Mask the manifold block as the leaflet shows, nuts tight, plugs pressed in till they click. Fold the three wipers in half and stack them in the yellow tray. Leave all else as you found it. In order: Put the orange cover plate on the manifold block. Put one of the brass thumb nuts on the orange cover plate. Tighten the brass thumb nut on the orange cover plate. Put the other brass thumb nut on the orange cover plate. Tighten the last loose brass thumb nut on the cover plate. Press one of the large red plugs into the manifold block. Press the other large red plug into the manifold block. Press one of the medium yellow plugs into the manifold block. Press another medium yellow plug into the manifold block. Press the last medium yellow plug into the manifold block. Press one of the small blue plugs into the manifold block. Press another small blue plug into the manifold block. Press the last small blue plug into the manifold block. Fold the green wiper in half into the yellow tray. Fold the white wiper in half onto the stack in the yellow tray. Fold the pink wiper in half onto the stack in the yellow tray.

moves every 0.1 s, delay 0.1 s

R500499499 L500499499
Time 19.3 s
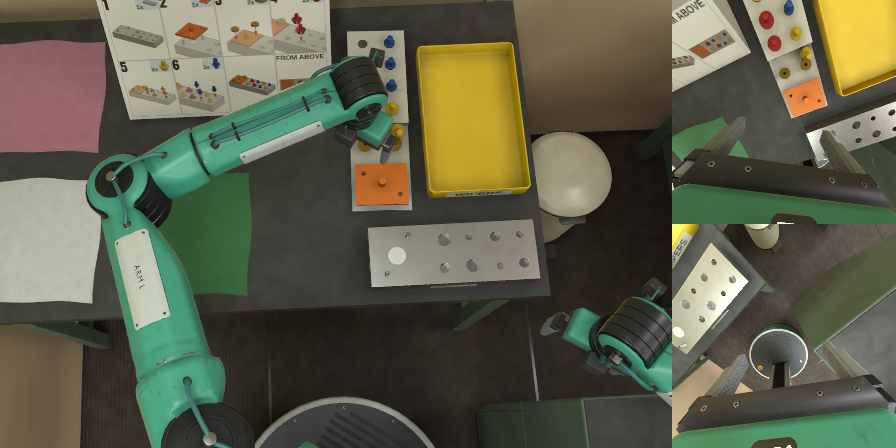C575 R601784274500600499586499449110e664740208 L511794366500600500587500450110e427748326

L498499498 B500500499
L494499497500499500500 B501501496
L490499495500498500500 B503502491
L486499494500498500500 B504503488
L485499493500497500500 B505504486
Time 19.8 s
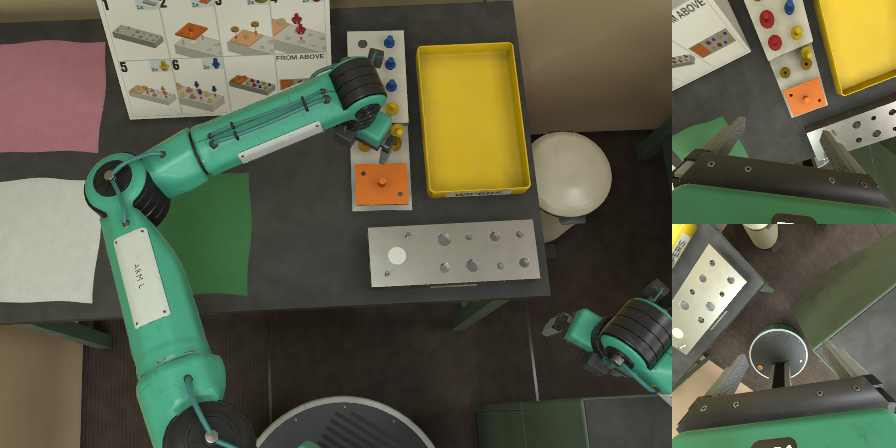C575 R602783273500600499585499448110e664739205 L511794365500600500587500450110e426748328

L484499493500497500500 B505504485
L485499493500498500500 B504504486
L487499494500498500500 B503503489
L491498495500498500500 B503502492
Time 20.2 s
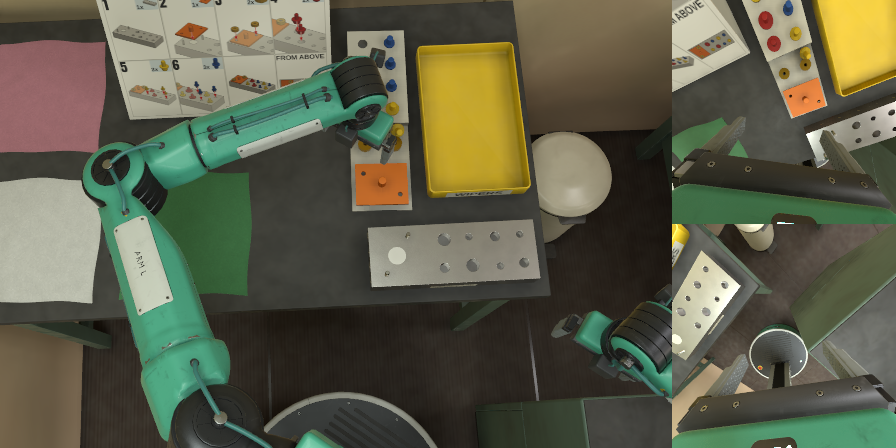C575 R605784272500600499583499444110e664739201 L511794366500600500586500450110e425747331

B502501496
L499499498
hold
hold
